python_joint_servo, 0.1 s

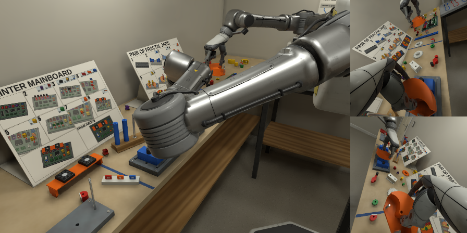R joints 42 73 -39 122 84 -59 -2, 585 -269 188, 0 0 -100, 57 82 0, 36, tips 12 13 134, 17 83 135, 7 49 68, -11 46 60. L joints 49 54 -61 127 51 -59 31, 551 94 110, -3 -2 -100, -62 78 0, 36, tips 12 -13 134, 18 -83 135, 7 -48 68, -11 -46 60. Torso joints 731. Base. Camera 97 858 533, 47 -76 -45, -85 -53 0
right.servo_j([0.736, 1.268, -0.680, 2.121, 1.465, -1.027, -0.032])
right.gripper.move(0.036)
right.move_thumb(0.012, 0.013, 0.134)
right.move_index(0.017, 0.083, 0.135)
right.move_middle(0.007, 0.049, 0.068)
right.move_ring(-0.011, 0.046, 0.060)
left.servo_j([0.853, 0.950, -1.071, 2.216, 0.897, -1.023, 0.549])
left.gripper.move(0.036)
left.move_thumb(0.012, -0.013, 0.134)
left.move_index(0.018, -0.083, 0.135)
left.move_middle(0.007, -0.048, 0.068)
left.move_ring(-0.011, -0.046, 0.060)
torso.move(0.731)
base.move(0.000, 0.000, 0.000)

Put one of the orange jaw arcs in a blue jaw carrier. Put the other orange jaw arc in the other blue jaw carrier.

right.gripper.move(0.021)
right.move_thumb(0.014, 0.043, 0.129)
right.move_index(0.020, 0.054, 0.128)
right.move_middle(0.007, 0.048, 0.068)
right.move_ring(-0.011, 0.045, 0.061)
left.servo_j([0.838, 0.943, -1.067, 2.214, 0.865, -1.026, 0.578])
left.gripper.move(0.022)
left.move_thumb(0.013, -0.042, 0.129)
left.move_index(0.019, -0.055, 0.128)
left.move_middle(0.007, -0.048, 0.069)
left.move_ring(-0.011, -0.046, 0.061)
